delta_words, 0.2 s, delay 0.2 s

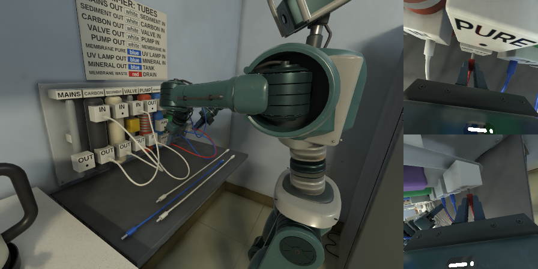R -23 310 1105, -67 68 -28, 40 66 63, 12. L -147 333 902, -36 91 20, 51 1 86, 12. Base. Camera 427, 1 30 95, 100 -4 0

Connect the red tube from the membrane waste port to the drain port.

R left 4 away 3 tipaway 0 close 12 L left 3 down 1 away 2 tipaway 0 close 12 B500500500
